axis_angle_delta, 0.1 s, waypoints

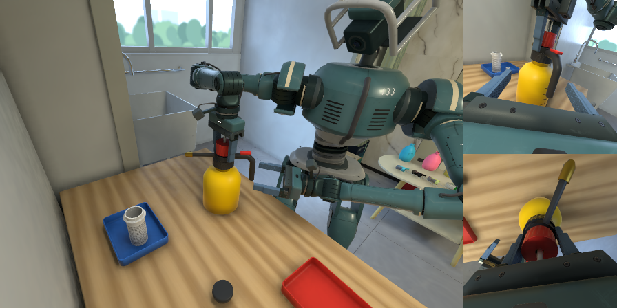R 303 -350 204, 1 0 -100, -52 -85 0, 59. L 292 -230 150, 9 -100 1, -100 -9 0, 110. Base. Camera 851 -161 534, -83 -25 -50, -33 94 7

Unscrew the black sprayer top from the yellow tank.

right position: -0.1 0.0 -0.6; rotation: -0.02 0.02 1.00 15.2; gripper: 4.9
left position: 0.0 0.0 0.1; rotation: 0.68 -0.48 -0.55 0.7
base: 0.0 0.0 0.0
